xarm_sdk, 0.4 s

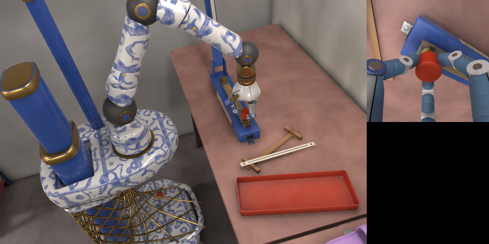R 477 -81 887, 0 0 -100, 8 100 0, 26, tips 0 -21 145, 19 12 146, -17 10 146. Camera 130 -788 1662, 11 70 -71, 94 -30 -15
arm.set_servo_cartesian([476.6, -81.2, 886.9, 179.9, 0.2, 175.2])
arm.set_gripper_position(158)
arm.move_thumb(0.0, -21.3, 145.4)
arm.move_index(19.3, 11.9, 146.0)
arm.move_middle(-17.0, 10.1, 145.8)

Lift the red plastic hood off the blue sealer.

arm.set_servo_cartesian([476.3, -81.1, 898.8, 179.9, 0.1, 175.2])
arm.set_gripper_position(69)
arm.move_thumb(0.0, 10.2, 125.8)
arm.move_index(-19.4, -11.6, 114.2)
arm.move_middle(19.9, -11.8, 114.0)
